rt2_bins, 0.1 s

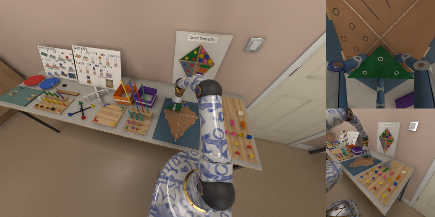R 592 200 788, 0 1 -100, -26 97 1, 74, tips 0 -45 146, 39 23 147, -39 22 147. Base. Camera 11 170 1519, 58 15 -80, 25 -97 0

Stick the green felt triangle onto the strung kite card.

0 128 128 125 128 128 128 128 128 127 128 129 129 128 127 129 128 128 128 128
